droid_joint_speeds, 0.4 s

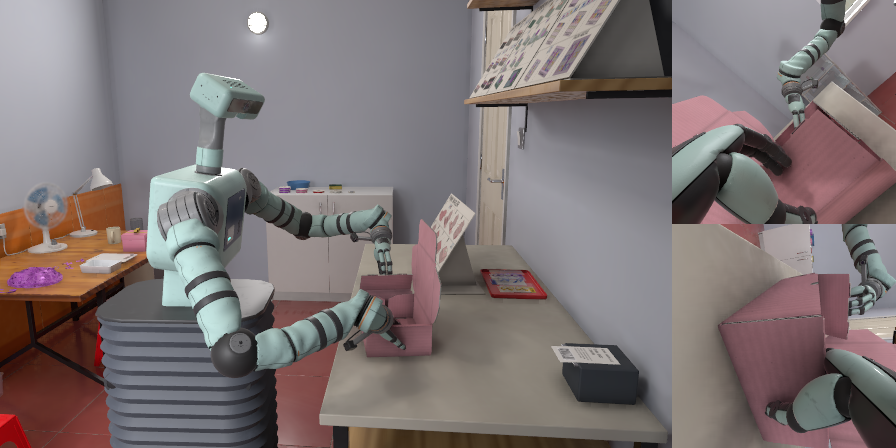R joints 29 40 -29 102 80 -51 -57, 525 -123 33, 60 14 -79, -1 99 16, 7, tips 15 38 104, 18 56 105, 4 58 105. L joints 39 51 -25 99 121 -73 -31, 491 148 122, 7 -34 -94, -15 92 -35, 45, tips 13 -10 104, 18 -67 105, 3 -68 105. Torso joints 225. Base. Camera 432 -1316 573, -5 98 -20, 100 5 -2

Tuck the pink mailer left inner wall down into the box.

[0.00, 0.00, 0.00, 0.00, 0.00, 0.00, 0.00, 1.00, 0.003, -0.001, 0.000, 0.000, 0.000, 0.000, 0.000, -0.003, -0.002, -0.21, -0.36, -0.07, 0.06, -0.81, 0.42, -0.39, 0.44, 0.000, 0.000, 0.000, 0.000, 0.000, 0.000, 0.000, 0.000, 0.000, 0.000, 0.000, 0.000, 0.000]
